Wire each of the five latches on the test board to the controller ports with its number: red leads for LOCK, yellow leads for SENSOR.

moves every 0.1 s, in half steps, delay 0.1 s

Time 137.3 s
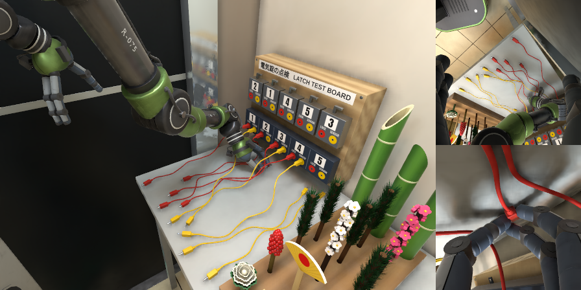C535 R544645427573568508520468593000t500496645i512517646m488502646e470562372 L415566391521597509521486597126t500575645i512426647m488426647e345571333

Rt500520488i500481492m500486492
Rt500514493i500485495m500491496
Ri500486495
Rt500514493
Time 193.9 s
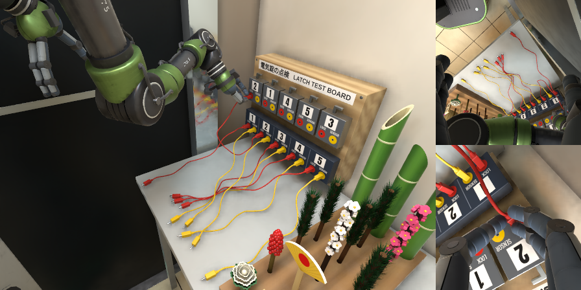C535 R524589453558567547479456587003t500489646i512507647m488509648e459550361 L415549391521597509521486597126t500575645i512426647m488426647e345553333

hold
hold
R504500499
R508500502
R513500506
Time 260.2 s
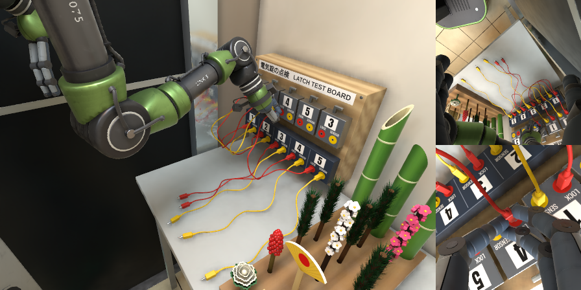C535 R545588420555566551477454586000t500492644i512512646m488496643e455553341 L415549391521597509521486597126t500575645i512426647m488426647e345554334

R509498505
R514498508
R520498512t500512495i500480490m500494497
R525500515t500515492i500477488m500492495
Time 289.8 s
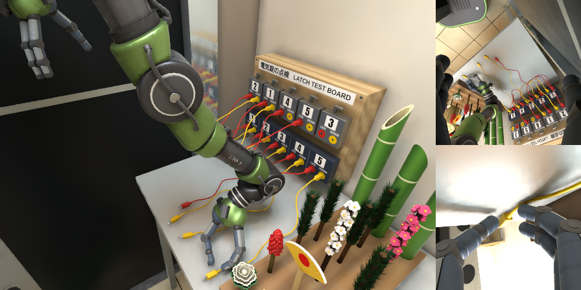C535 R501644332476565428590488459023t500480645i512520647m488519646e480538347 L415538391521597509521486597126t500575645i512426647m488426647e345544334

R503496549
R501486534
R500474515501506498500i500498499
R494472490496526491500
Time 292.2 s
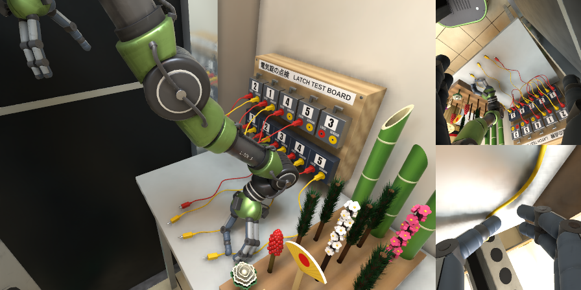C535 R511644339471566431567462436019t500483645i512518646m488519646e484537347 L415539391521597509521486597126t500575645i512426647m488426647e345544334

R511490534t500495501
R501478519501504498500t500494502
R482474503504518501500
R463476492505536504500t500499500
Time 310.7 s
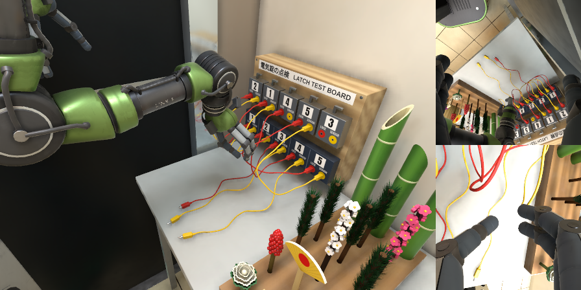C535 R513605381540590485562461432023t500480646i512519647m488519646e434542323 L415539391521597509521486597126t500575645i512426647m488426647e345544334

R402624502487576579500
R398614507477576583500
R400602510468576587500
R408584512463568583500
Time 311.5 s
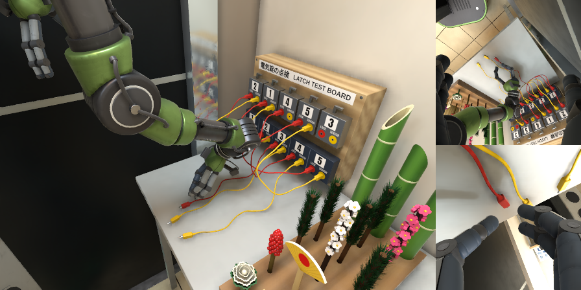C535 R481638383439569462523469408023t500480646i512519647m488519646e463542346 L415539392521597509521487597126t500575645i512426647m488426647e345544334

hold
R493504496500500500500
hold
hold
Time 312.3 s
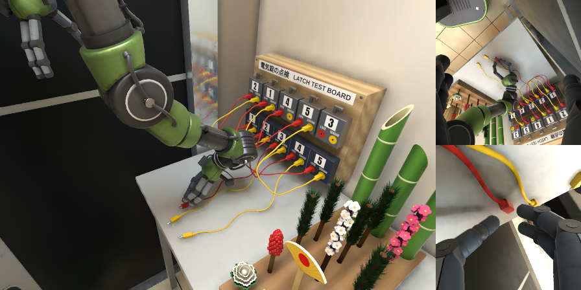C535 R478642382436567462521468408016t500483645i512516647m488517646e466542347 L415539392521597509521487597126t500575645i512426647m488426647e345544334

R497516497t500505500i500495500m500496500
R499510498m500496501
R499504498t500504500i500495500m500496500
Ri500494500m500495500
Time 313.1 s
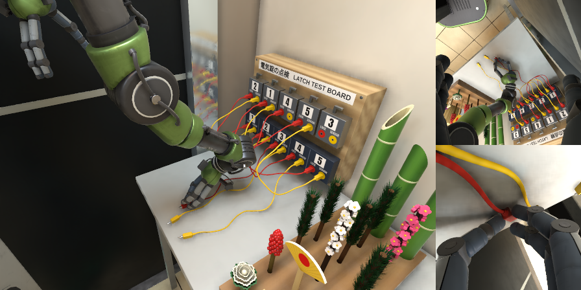C535 R477645382436567463521468407005t500488645i512512647m488508647e468541349 L415539391521597509521486597126t500575645i512426647m488426647e345544334

Rt500522489i500480491m500485492
R499498498t500532479i500470484m500477485
R499484498502498499500t500530479i500467482m500480487
R503468497506496493500t500528481i500466481m500483489
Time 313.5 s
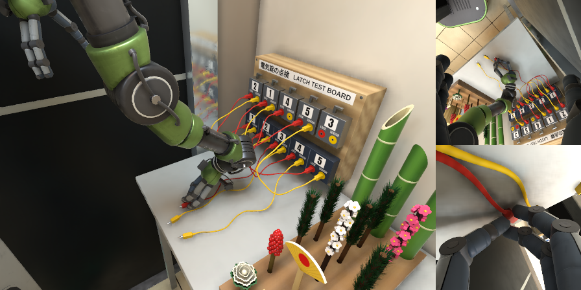C535 R478644382436567463521469407000t500494642i512513647m488497641e467541348 L415539392521597509521487597126t500575645i512426647m488426647e345544334

R517452492514486479500t500522487i500469483m500488493
R532444488525476461500t500516492i500473487m500492496
R551434481535460441500t500512495i500477489m500496498
R568424479540450428500t500516492i500474487m500493496
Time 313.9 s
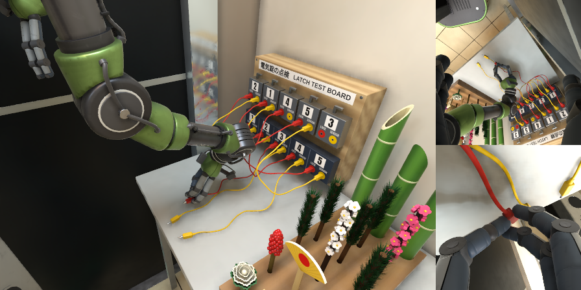C535 R482637381451579465526475407000t500494643i512513647m488498642e457543341 L415539392521597509521487597126t500575645i512426647m488426647e345544334

R582408479539440419500t500521488i500471485m500489494
R593394480533434418500t500524485i500468482m500486491
R594382482525432418500t500527482i500466480m500484490
R592374484517432422500
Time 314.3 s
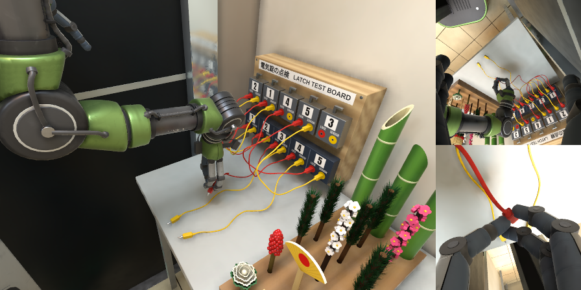C535 R498621378505597478548478415000t500494642i512513647m488497642e438543327 L415539391521597509521486597126t500575645i512426647m488426647e345544334

R585370484508434424500t500526483i500465479m500485490
R581366485502434426500
R582364489493432428500
R585362492485430427500
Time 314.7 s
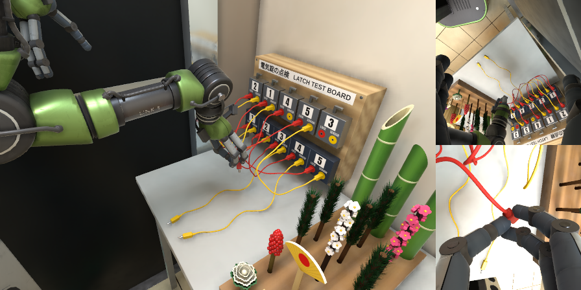C535 R514598376553585496564457436000t500494642i512513647m488496641e425539319 L415539391521597509521486597126t500575645i512426647m488426647e345544334

R579366493474428429500
R567370489464424428500
R555386488453422431500
R547402488443418435500
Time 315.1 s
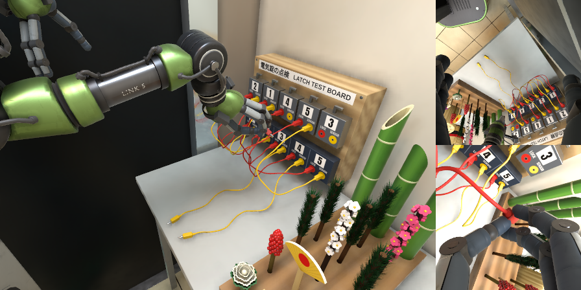C535 R529572375583552519555419481000t500494642i512513647m488496641e418536317 L415539391521597509521486597126t500575645i512426647m488426647e345544334

R544432491434418445500
R540462497426418453500t500525485m500486491
R540498498419418463500t500520489i500468482m500490494
R538530498414420472500
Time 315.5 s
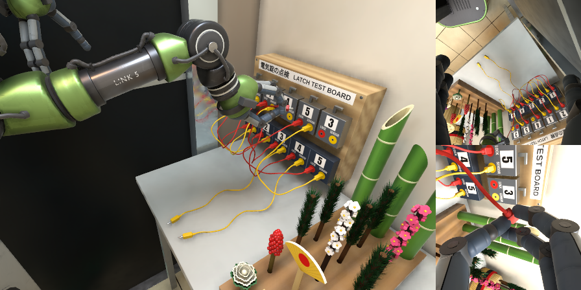C535 R536562374583539541527409532000t500494642i512513647m488496641e417536320 L415539391521597509521486597126t500575645i512426647m488426647e345544334

R536558495411422484500t500523486i500466479m500487491
R538578496413426493500t500526484i500464478m500485490
R541582501428440499500
R547572509448458500500
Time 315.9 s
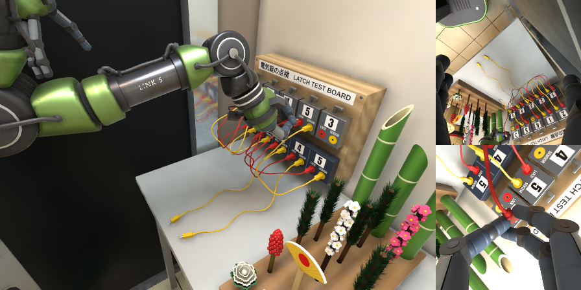C535 R543573374565556552491438578000t500494643i512512647m488496641e425540325 L415539391521597509521486597126t500575645i512426647m488426647e345544334

R550558520470478502500
R553544527
R554536531496498501500t500525485m500486491
R553532533t500519490i500468481m500490494
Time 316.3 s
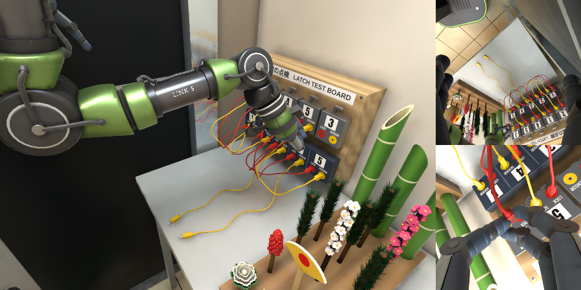C535 R552584378557566549480453586000t500494643i512512647m488496641e436543330 L415539391521597509521486597126t500575645i512426647m488426647e345544334

R541524526t500514494i500472485m500494497
Rt500508497i500476488m500499499
Rt500508497i500478488m500499499
R499498498i500478489
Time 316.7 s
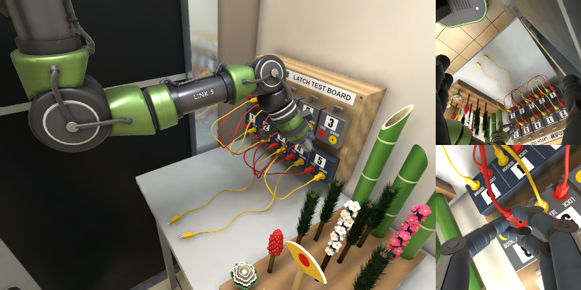C535 R559588382557566549480453586000t500492644i512512647m488498642e445544333 L415539392521597509521487597126t500575645i512426647m488426647e345544334

hold
hold
R508498502500498500500
R520496510499496502500
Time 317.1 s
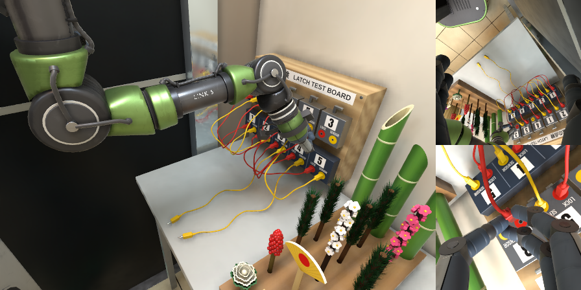C535 R559588382557566549480453586000t500491644i512511647m488498642e445544333 L415539391521597509521486597126t500575645i512426647m488426647e345544334

R529496514
R531496517499496502500
R523496513
R518496509
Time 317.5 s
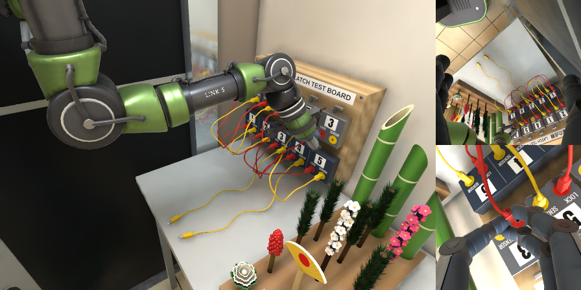C535 R563588385555567550478453586000t500491644i512511647m488498642e450544336 L415539391521597509521486597126t500575645i512426647m488426647e345544334

R511498505
R507498504
R505498504
R505496504
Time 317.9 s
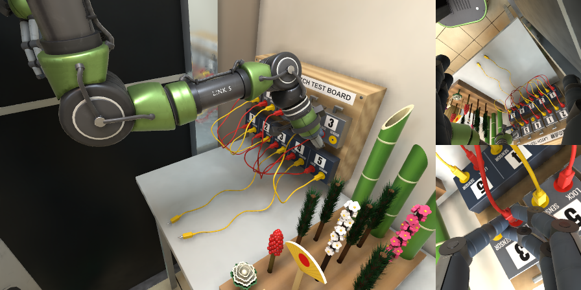C535 R566588387555567550478454586000t500491644i512511647m488498642e453544337 L415539391521597509521486597126t500575645i512426647m488426647e345544334

R509498505
R514498508t500511496
R522500512t500515493i500476487m500495497
R527500516t500518491i500473485m500492495
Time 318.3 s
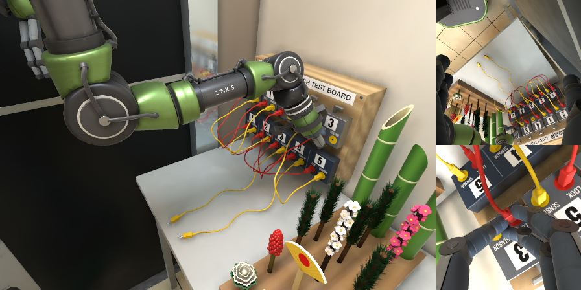C535 R568588388555567550478454586000t500491644i512511646m488497642e455544338 L415538391521597509521486597126t500575645i512426647m488426647e345544334

R525502515t500522488i500471484m500490494
Rt500526485i500469482m500488492
Rt500528482i500467480m500486491
Rt500528482i500466479
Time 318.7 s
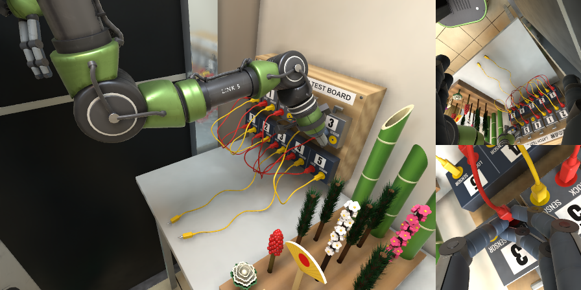C535 R570588389555567550478454586000t500492644i512511646m488495640e458543339 L415539391521597509521486597126t500575645i512426647m488426647e345544334

hold
Rt500527483
hold
hold
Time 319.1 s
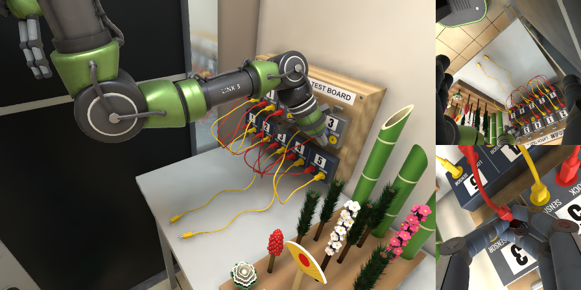C535 R570588389555567550478454586000t500492643i512511646m488494640e458543339 L415538391521597509521486597126t500575645i512426647m488426647e345544334

hold
hold
hold
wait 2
R504496501
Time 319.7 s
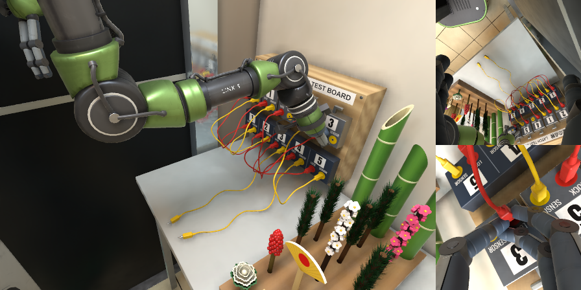C535 R570588389555567550478454586000t500492643i512511646m488494640e458543339 L415538391521597509521486597126t500575645i512426647m488426647e345544334

R500496500t500521488i500473485m500491494
R500496500t500507497i500490496m500497498
Rt500499500i500501500m500501500
Rt500498500i500502500m500502500
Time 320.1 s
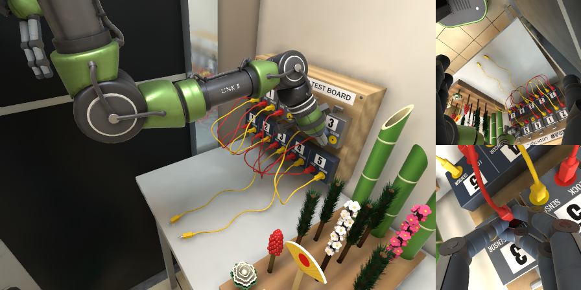C535 R570588389555567550478454586000t500491644i512512646m488494640e457544339 L415539391521597509521486597126t500575645i512426647m488426647e345544334

Rt500497500i500502500m500503500
R500498500t500496500i500503500m500505501
Rt500494501i500505499m500516504
Rt500493502i500505500m500519506
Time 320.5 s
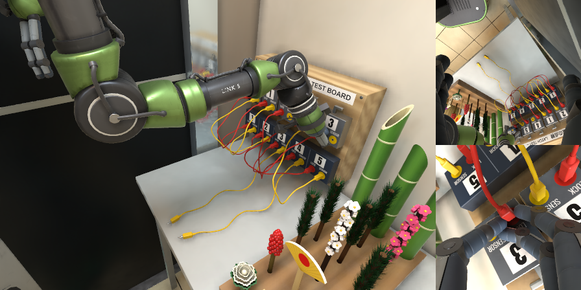C535 R570588389555567550478454586000t500489643i512516647m488495639e457543339 L415539391521597509521486597126t500575645i512426647m488426647e345544334

Rt500494502i500502500m500522508
Rm500523508
Ri500499500m500525508
Rt500499500m500526508
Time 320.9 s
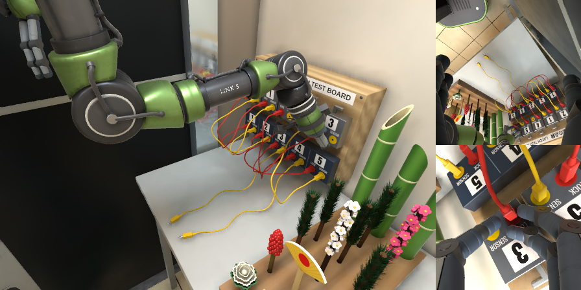C535 R569588388555567550478454586013t500482645i512518646m488506642e457544339 L415538391521597509521486597126t500575645i512426647m488426647e345544334

Rm500527508
Rm500528508
Rm500530508
Rm500532508
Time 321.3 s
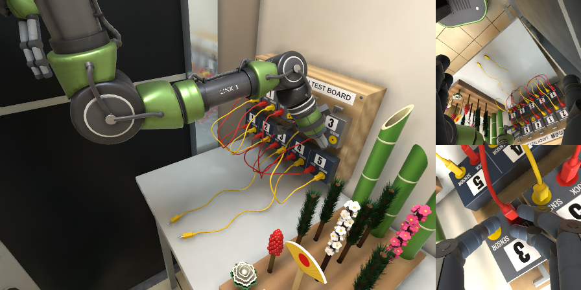C535 R569588388555567550479454586015t500482645i512518646m488508642e457544339 L415538391521597509521486597126t500575645i512426647m488426647e345544334

Rm500533508
Rm500534507
R508498510m500534507
R502498509497500495500m500535507
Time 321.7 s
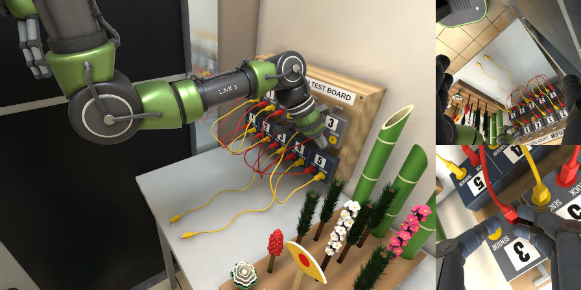C535 R568588388555567550479454586017t500482645i512518646m488512644e456544339 L414538391521597509521486597126t500575645i512426647m488426647e345544334

R494500509494500492500m500535506
R486504506492502490500m500535506
R486506506492502492500
R490504506m500525503
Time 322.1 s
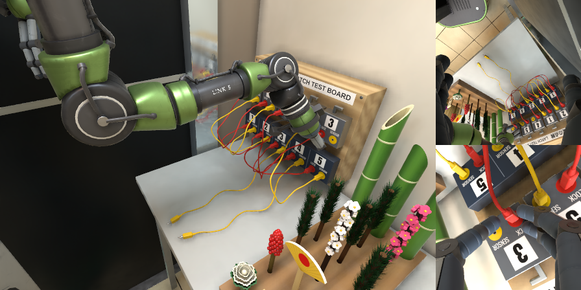C535 R566588387558566547478457588023t500482645i512518646m488526649e454544338 L415538391521597509521486597126t500575645i512426647m488426647e345544334

Rm500518501
Rm500504500
Rm500501500
Rm500497500
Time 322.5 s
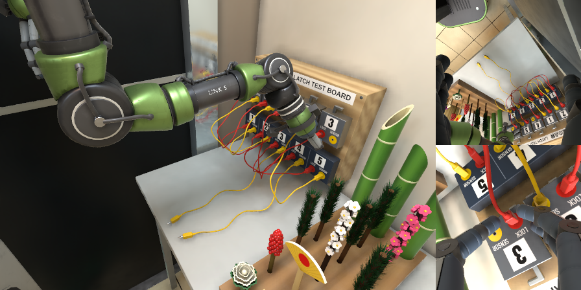C535 R566589388559566546477459588027t500482645i512518646m488534650e452544337 L415538391521597509521486597126t500575645i512426647m488426647e345544334

Rm500495499
R494502498m500493499
R490504491t500503500i500496500m500490498
Rt500504500i500495500m500489498
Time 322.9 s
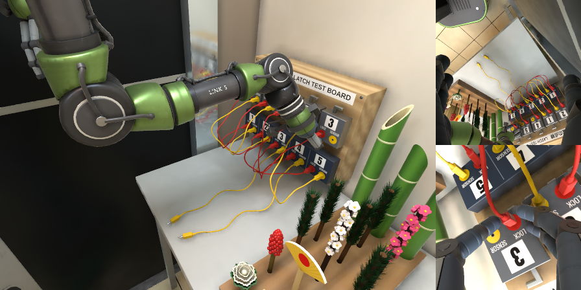C535 R565589388559566546477459588024t500482645i512518646m488527649e452544337 L415539392521597509521487597126t500575645i512426647m488426647e345544334

R494502492t500504500m500495498
Rt500504500i500495500
Rt500504500i500495500
R498500499498500499500t500504500i500495500
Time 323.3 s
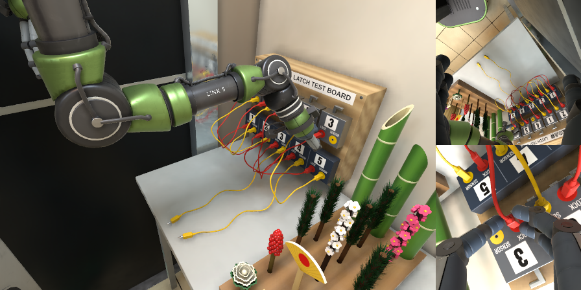C535 R565590387559566546477459588012t500487645i512511647m488520647e451544336 L415539391521597509521486597126t500575645i512426647m488426647e345544334

Rt500504500i500495500
Rt500502499i500498499m500497499
R499498498t500507497i500494497m500493498
Rt500511495i500491496m500490497
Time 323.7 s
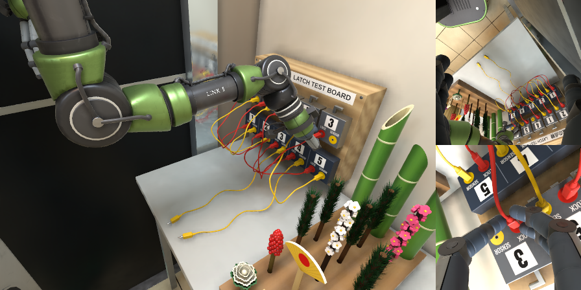C535 R564590387559567545477460589009t500489645i512510647m488519646e451544337 L415539391521597509521486597126t500575645i512426647m488426647e345544334

Rt500511495
Rt500511494i500490496m500492497
Rt500513494i500490496m500490497
Rt500514493i500489495m500488496
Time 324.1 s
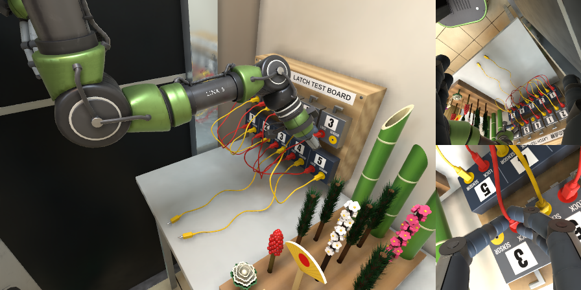C535 R564590387559567545477460589002t500493643i512507645m488517646e451544336 L415539391521597509521486597126t500575645i512426647m488426647e345544334

R506498502t500511495i500491496m500489497
R509496505t500507498i500494498m500493498
R515496506t500502499i500497499m500496499
R520496510t500501500i500498500m500497499
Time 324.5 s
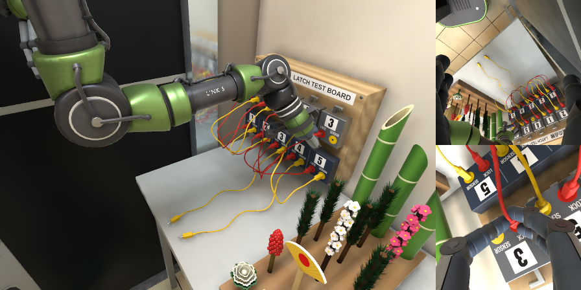C535 R564590387559567545477460589002t500493644i512506645m488517646e452544337 L415539391521597509521486597126t500575645i512426647m488426647e345544334

R523496513
R525494513
R529494516
R525496515
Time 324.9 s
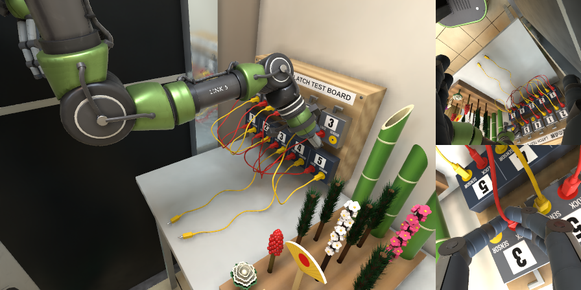C535 R566589388559567545478460589003t500490645i512504645m488515645e454544338 L414538391521597509521486597126t500575645i512426647m488426647e345544334

R525494515
hold
Rt500507498i500501501m500498500
R525494513503502497500
Rt500508497i500499500m500497499
Rt500509497m500496499
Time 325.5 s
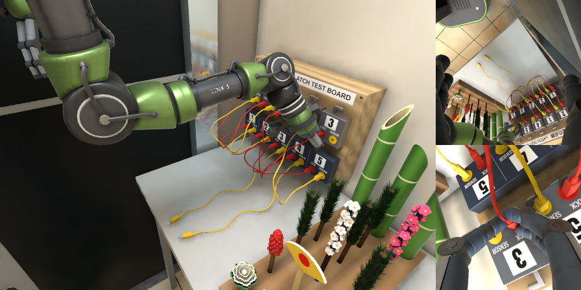C535 R566589388558568544478461589003t500489645i512503644m488515645e455544338 L414538391521597509521486597126t500575645i512426647m488426647e345544334

R522496512t500510496
R512498508t500511495i500498499m500495498
R505500505t500511496
R503500505t500506498i500502500m500496499
Rt500497500i500509502m500500501
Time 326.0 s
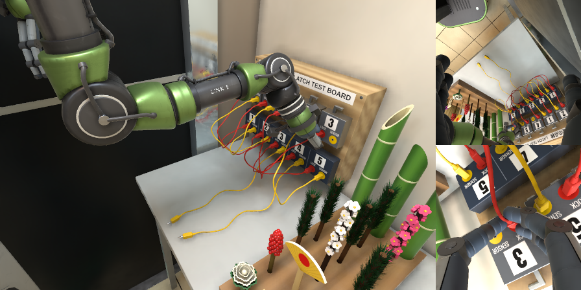C535 R566589388559567545478460589002t500490644i512503644m488515645e453544338 L415538391521597509521486597126t500575645i512426647m488426647e346544334

Rt500492501i500514502m500502501
Rt500491501i500515503
Rt500493501i500517504m500503501
Rt500497500i500509502
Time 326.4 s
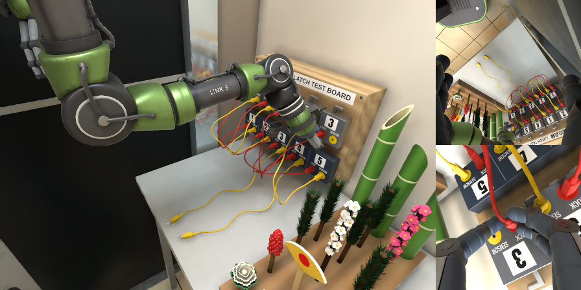C535 R566589389560567545478460589014t500484645i512512645m488516646e454544338 L415539391521597509521486597126t500575645i512426647m488426647e346544334

Ri500502500m500501500
Rt500501500i500501501
Rm500501501
hold
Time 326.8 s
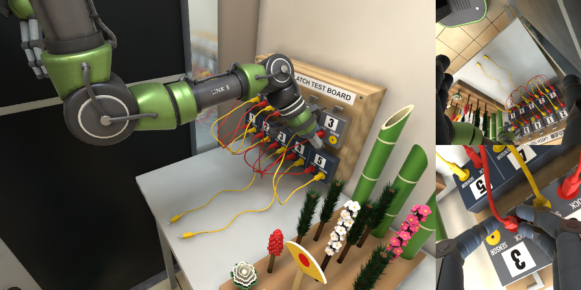C535 R567590389559567545478460589020t500481645i512518646m488517646e454544338 L415539391521597509521486597126t500575645i512426647m488426647e345544334

hold
R493494496
R484488489t500498500i500502500m500503500
R474476482m500502500
R463464475
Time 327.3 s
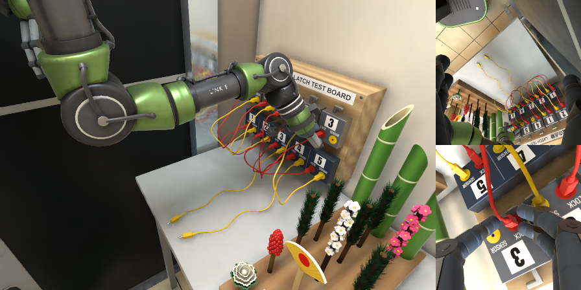C535 R565588388559567545478460589022t500480645i512519647m488519647e452544337 L415539392521597509521487597126t500575645i512426647m488426647e345544334

R455446469509506498500
R447432460519516497500
R447420450538536496500i500499500
R452416441557556495500
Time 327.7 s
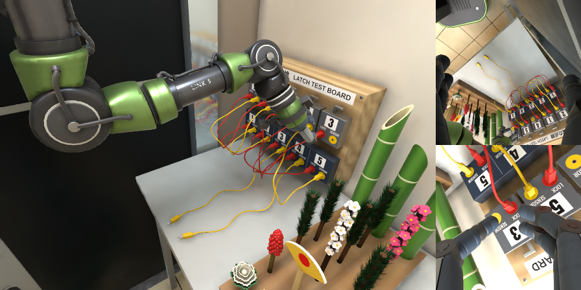C535 R558579382563563546483454587023t500480645i512520647m488519647e445544333 L415539391521597509521486597126t500575645i512426647m488426647e345544334

R457424430571574499500
R461438423579584501500
R461460417579590507500
R460482412575594512500
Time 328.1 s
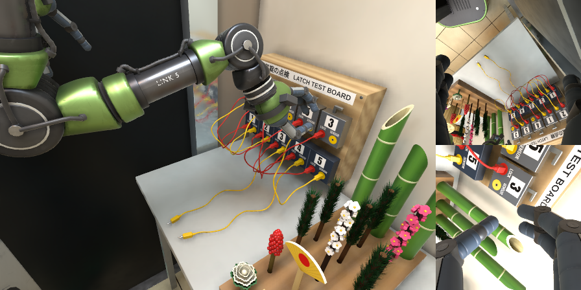C535 R551566370582545536516422560023t500480645i512519647m488519647e431542327 L415539391521597509521486597126t500575645i512426647m488426647e345544334

R456508411572596518500
R451532412568596525500
R446558419562598530500
R439578427559598535500
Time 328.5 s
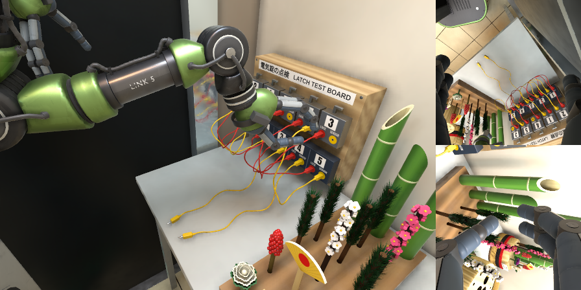C535 R542569352588548500548413495023t500480645i512519647m488519647e420538327 L415539391521597509521486597126t500575645i512426647m488426647e345544334

R431598442553598541500
R426612453547596546500
R420620468540592550500
R416624481535586553500
